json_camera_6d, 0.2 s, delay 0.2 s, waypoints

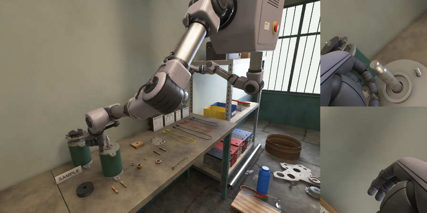R 187 -251 1248, -64 55 53, -62 -78 8, 36, tips 15 22 124, 23 73 126, 5 73 125, -11 40 66, -27 38 59. L -292 213 754, 5 96 29, 62 19 -76, 0, tips 16 -36 109, 21 -54 110, 5 -45 63, -12 -42 56, -27 -39 52. Base. Camera 556, -6 -96 -29
{"right": {"position": [0.187, -0.251, 1.248], "rotation": [-0.462, 0.279, -0.842, -0.616, -0.784, 0.078], "gripper": 0.036, "thumb": [0.015, 0.022, 0.124], "index": [0.023, 0.073, 0.126], "middle": [0.005, 0.073, 0.125], "ring": [-0.011, 0.040, 0.066], "little": [-0.027, 0.038, 0.059]}, "left": {"position": [-0.292, 0.213, 0.754], "rotation": [0.782, -0.219, 0.583, 0.621, 0.192, -0.760], "gripper": 0.000, "thumb": [0.016, -0.036, 0.109], "index": [0.021, -0.054, 0.110], "middle": [0.005, -0.045, 0.063], "ring": [-0.012, -0.042, 0.056], "little": [-0.027, -0.039, 0.052]}, "base": [0.000, 0.000, 0.000]}

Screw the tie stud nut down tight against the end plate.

{"right": {"position": [0.187, -0.251, 1.248], "rotation": [-0.459, 0.278, -0.844, -0.617, -0.783, 0.077], "gripper": 0.036, "thumb": [0.015, 0.021, 0.124], "index": [0.023, 0.073, 0.126], "middle": [0.005, 0.073, 0.125], "ring": [-0.012, 0.040, 0.065], "little": [-0.027, 0.037, 0.058]}, "left": {"position": [-0.291, 0.214, 0.754], "rotation": [0.884, -0.179, 0.431, 0.464, 0.229, -0.856], "gripper": 0.001, "thumb": [0.015, -0.034, 0.109], "index": [0.022, -0.056, 0.110], "middle": [0.005, -0.045, 0.063], "ring": [-0.011, -0.041, 0.056], "little": [-0.028, -0.039, 0.052]}, "base": [0.000, 0.000, 0.000]}
